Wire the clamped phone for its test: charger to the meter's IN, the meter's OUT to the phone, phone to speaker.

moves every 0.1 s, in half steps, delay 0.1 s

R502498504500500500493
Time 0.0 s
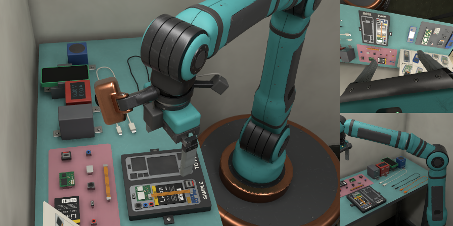C545 R505667395500600500552500415110

R495504518499494503500
R485514540496486506483
R474528569493476510500
R466540594490468511488
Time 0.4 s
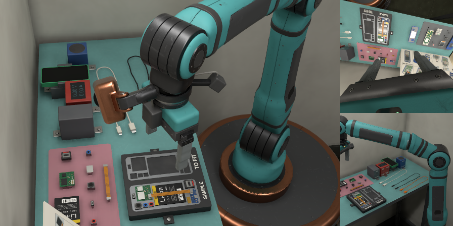C545 R503670400497600498558500419092

R460552606489462514500
R458558611489458514488
R459564608487458515500
R460566606486458513489
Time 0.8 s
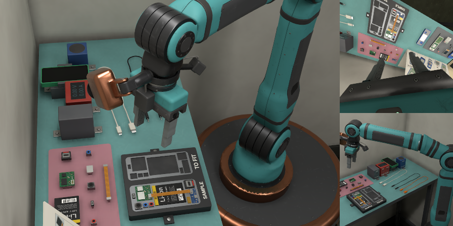C545 R495680419491599490576500435068

R462568605485458511500
R461568603485458511488
R463570602484458509500
R465570602484458509488
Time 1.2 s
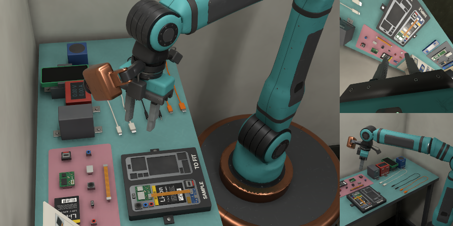C545 R488693437489597478590500457045

R465572602484458507500
R467572601484458507492
R467574601483458506500
R468574600482458504500
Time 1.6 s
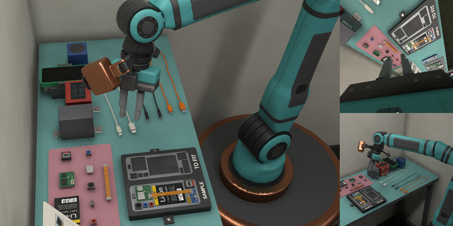C545 R482706454493594465598500481025

R468578598482458504500
R469578597483458501500
R472582594483458501500
R475586590484458498500
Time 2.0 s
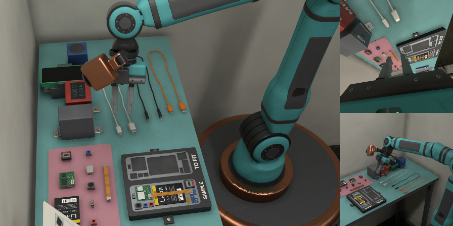C545 R477718469501589455600501503025

R479582571484464498500
R488572547488470499500
R495552524493480499500
R501532508497488499500
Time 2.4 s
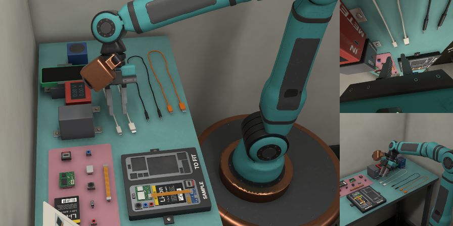C545 R473732481511585448597502524025

R503516501
R504506498500498500500
R502502499
R502500499
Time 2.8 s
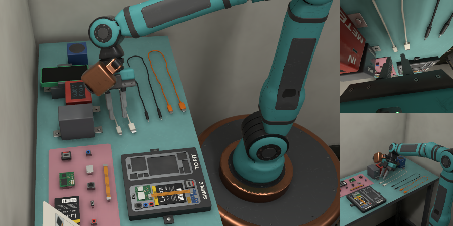C545 R473736481514584448596501528025

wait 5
R503496501
hold
hold
hold
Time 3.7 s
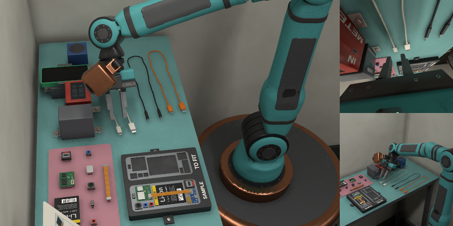C545 R473736481514584448596501528025

R504516494
R506532489
R505542487
R504536489
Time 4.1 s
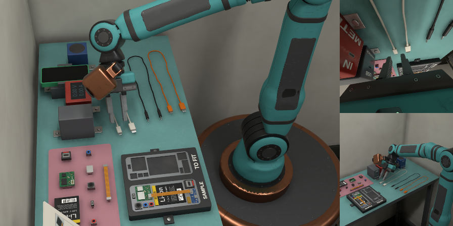C545 R474740480514584448596501528025

R504526494
R503514497
R504506498
R502502499
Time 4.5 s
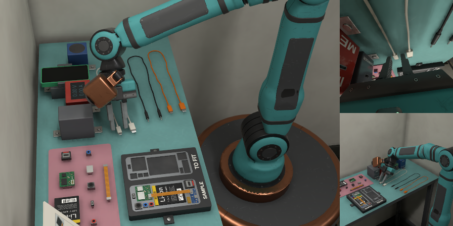C545 R474744479514584448596501528025

hold
hold
R502498499500500500475
hold
hold
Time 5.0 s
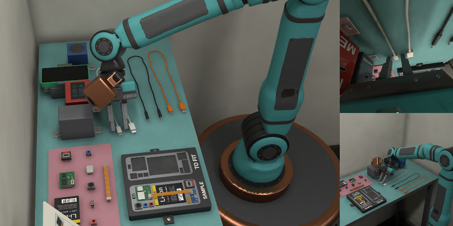C545 R474744479514584448596501528014

hold
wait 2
R501488502500506500500
R500478504500516500500
R498472505500528500500
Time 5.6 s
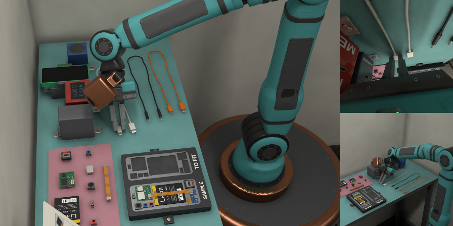C545 R474744479513584448597501526011

R496474506500538500500
R495480504500544500500
R494480505501546502500
R495480504501546502500
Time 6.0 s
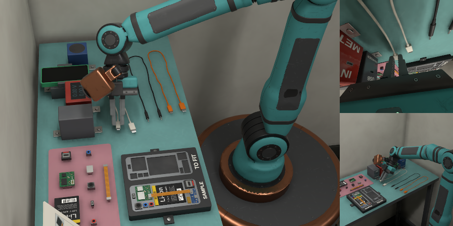C545 R473740480502584446600500503011

R494480507499546503500
R497480508498546501500
R496482511498546501500
R497482512500546500500
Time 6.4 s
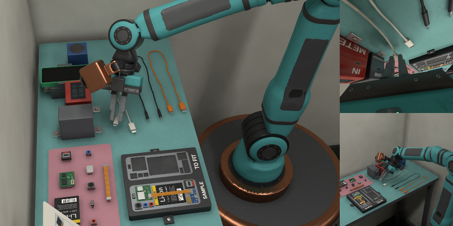C545 R472737481486584447597501476011

R498484514501546502500
R498484516501546502500
R499486518501546502500
R498488521500546500500
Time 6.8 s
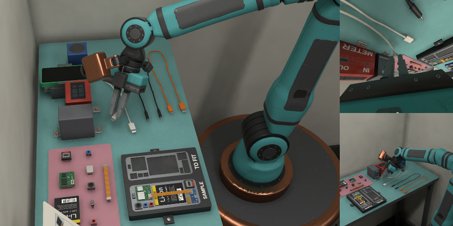C545 R471734483472584453586501450011

R498490521500546500500
R497492523500546500500
R496494521501546502500
R495494522501544502500
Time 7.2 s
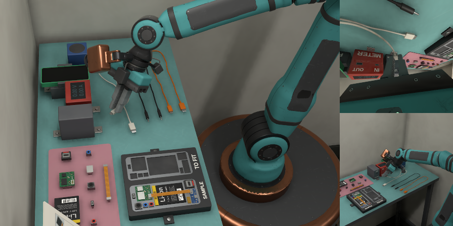C545 R470733487462584461571500430011

R492494521501542502500
R489496518500542500500
R485498516500542500500
R484498514500544500500
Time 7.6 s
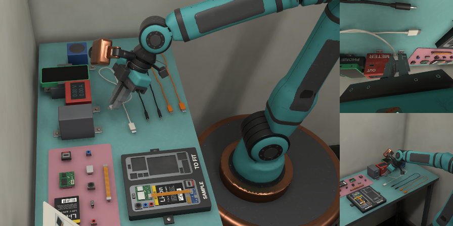C545 R469732490452584474548501412011

R482498515501544502500
R481498511501540502500
R478500510501532502500
R479500507500520500500
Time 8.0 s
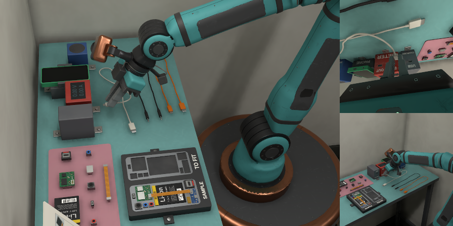C545 R465732493446583487524501403011

R483500506
R490498502
R496498502
hold
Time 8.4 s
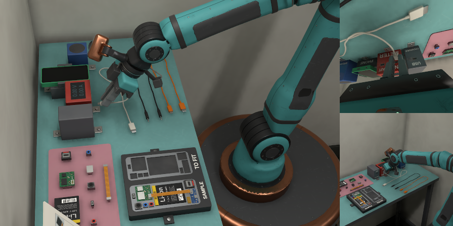C545 R462733493446584491518501402011

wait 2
R495498502
R486500504
R483500506
R484500503
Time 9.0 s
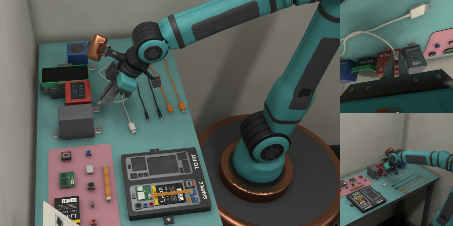C545 R460733494446584491518501402011

R487498501
R487496499
R484496498
R481496497
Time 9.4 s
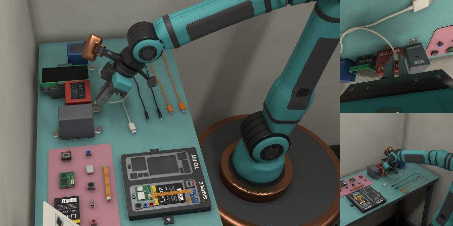C545 R458733494446584491518501402011

R476496495
R473496494
R479498496
R483498497
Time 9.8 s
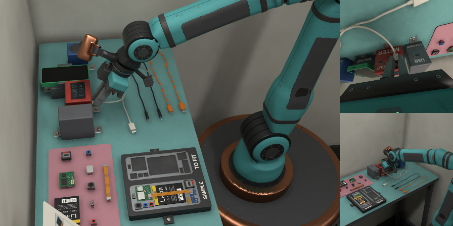C545 R456733494448585491518501402011

R493498499498500505500
R501498502
R504498500
R505498502
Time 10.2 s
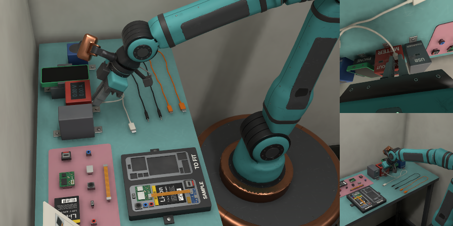C545 R456733494447584491518500402011

hold
hold
hold
R497498499
R491498500501500497500
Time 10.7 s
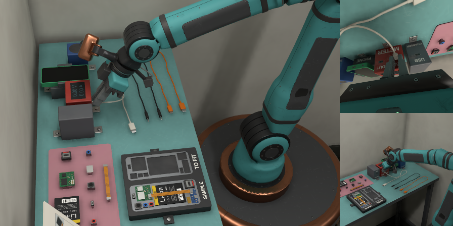C545 R456733494446584490518500402011

hold
R491498500500500500510
R496500500499500503509
R500498500
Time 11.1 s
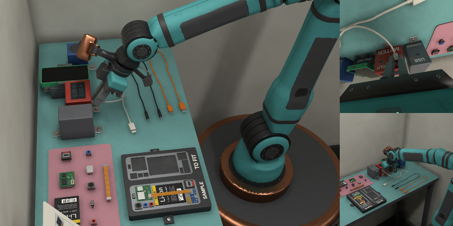C545 R456733493448585491518500402019

hold
R502496504
R506480504501496502500
R512464503501490502500
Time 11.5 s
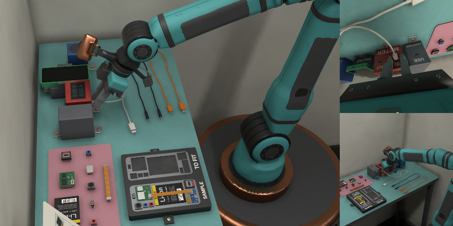C545 R456733493448585490518500402020

R517456499501478502500
R520464495500466500503
R521472493500456500500
R523478492500454500500
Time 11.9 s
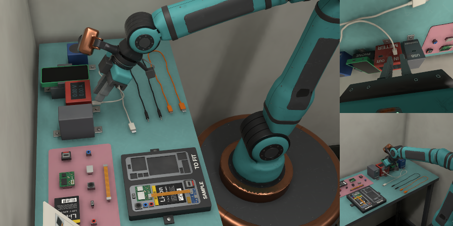C545 R458727493448584485529501404022

R526480490500452500500
R530486489500452500500
R532490488497452499500
R534494487498452501500
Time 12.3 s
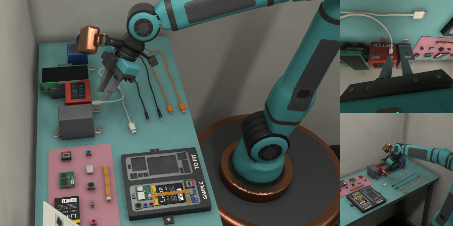C545 R463724491456585470558501418023

R534496487498452501503
R534500487500452500500
R533502490499454498500
R532506488499454498500
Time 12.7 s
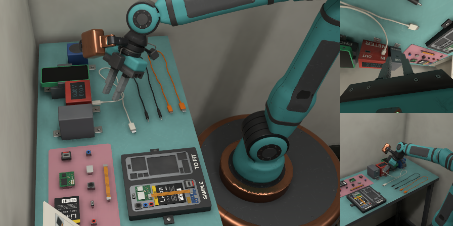C545 R469724489466584458579501438026

R533508490500452500500
R533510490500452500500
R533510490500452500500
R530512489499452498500
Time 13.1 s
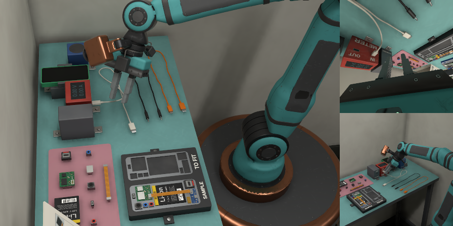C545 R474725487478584451592501460026

R528516489499452498500
R525520491499454498500
R523522492499454498500
R521522493499454498500
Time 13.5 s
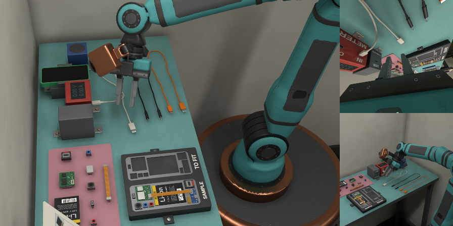C545 R479729485495584447600500491026

R517524494499452498500
R514526496500454500500
R512522497500460500500
R510518498500470500500
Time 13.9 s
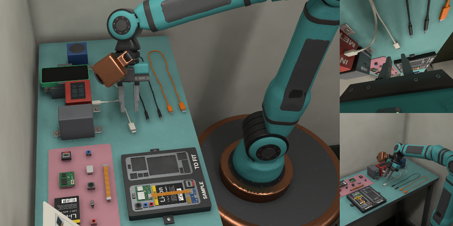C545 R481733484510584447598500520026

R506512499500480500500
R504508498
R502504499500494500500
hold
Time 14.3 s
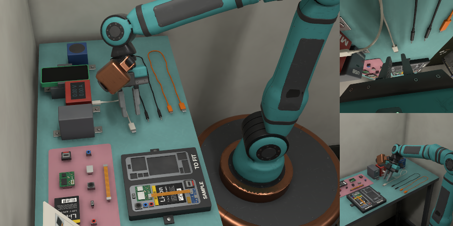C545 R482736484516584449595500531026

hold
hold
hold
R503516497
R504532494
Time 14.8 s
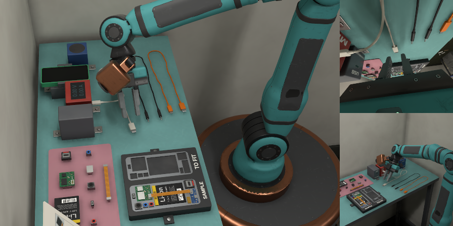C545 R482736484517584449595500532026

R506542493
R504536494
R505524496
R503516497
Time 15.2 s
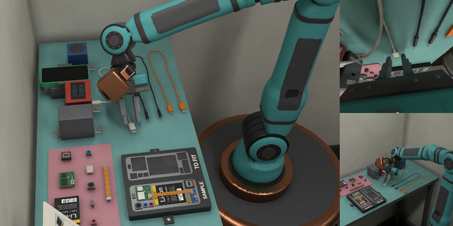C545 R482743483517584449595500532026

R504508498
hold
hold
R502498499500500500474
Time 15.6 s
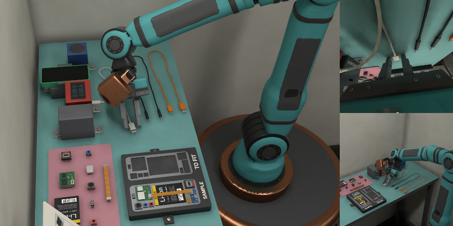C545 R483744482517584449595500532026

hold
hold
hold
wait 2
R499486503500508500500
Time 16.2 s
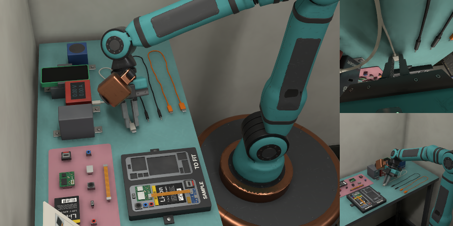C545 R483744482517584449595500532015

R497476503500518500500
R495468504500530500500
R496470502500540500500
R495472502498544501500
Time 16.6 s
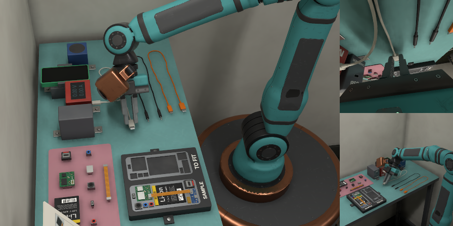C545 R482740483510584447598500517015

R494474501498548501500
R494472501499546503500
R494474501501548502500
R494472501501546502500
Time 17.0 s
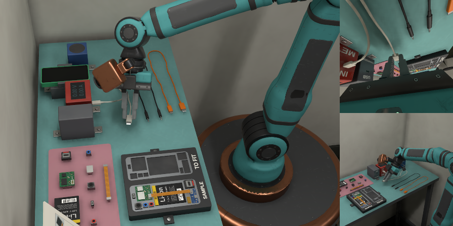C545 R480736483494584446599500489015

R494474501500548500500
R493472499500546500500
R493474499500546500500
R492474497501546502500
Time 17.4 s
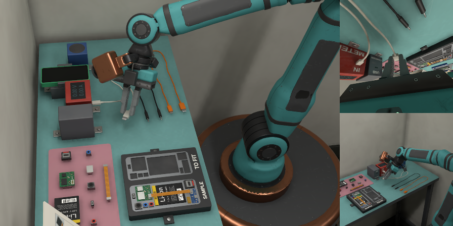C545 R479732483479584450592499461015

R491476495499546503500
R490478493499546503500
R489482490498546501500
R486490489500548500500
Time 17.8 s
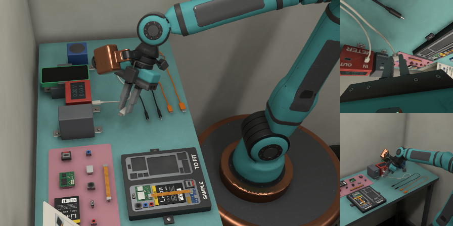C545 R477728481466584457578500437015

R484498490500548500500
R482506490501548502500
R482512495501546502500
R483512497501544502500
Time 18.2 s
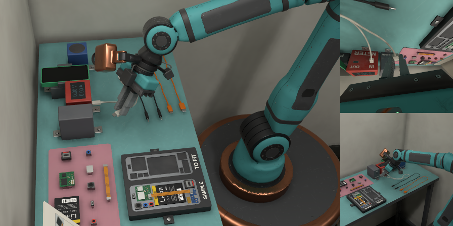C545 R474729480455584469556500417015

R484512498498540501500
R483510501498542501500
R481510502500542500500
R477510504500540500500
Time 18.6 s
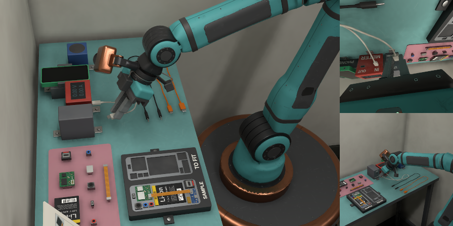C545 R470731480448583481534500406015

R475510503500534500500
R477508504500522500500
R483504501
R492500501
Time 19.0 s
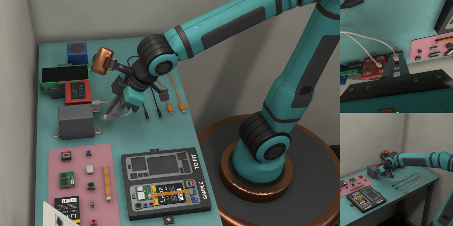C545 R466733480446584490519500402015

R496498500
R498498501
hold
hold
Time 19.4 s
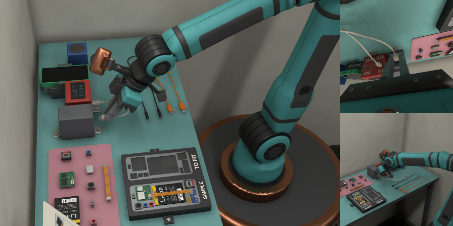C545 R465733480446584490519500402015

hold
R494498501
R487498501500502500500
R486498502
R487498501
R489496500
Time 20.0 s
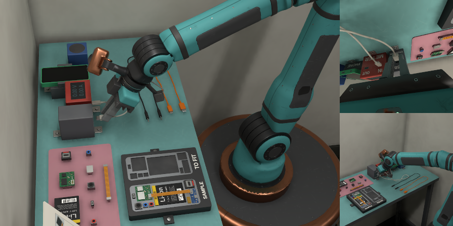C545 R463733480446584490518500402015

R487496499
R483498497
R479498496
R476498495
